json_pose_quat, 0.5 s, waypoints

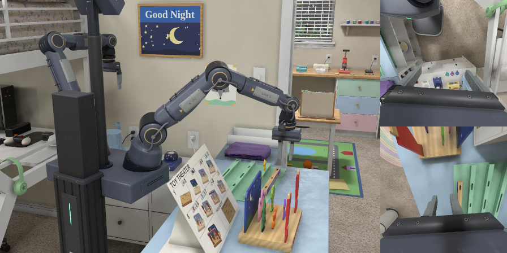R 352 -657 197, -1 0 -100, -15 99 0, 31. L 351 273 411, 0 0 -100, 0 100 0, 110. Base. Camera -1258 -1175 789, 82 50 -27, 52 -86 0
{"right": {"position": [0.352, -0.657, 0.197], "rotation": [0.004, 0.078, -0.997, 0.000], "gripper": 0.031}, "left": {"position": [0.351, 0.273, 0.411], "rotation": [0.001, 0.000, -1.000, 0.000], "gripper": 0.110}, "base": [0.000, 0.000, 0.000]}

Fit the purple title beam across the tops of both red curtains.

{"right": {"position": [0.478, -0.562, 0.075], "rotation": [0.000, 0.069, -0.998, -0.002], "gripper": 0.034}}
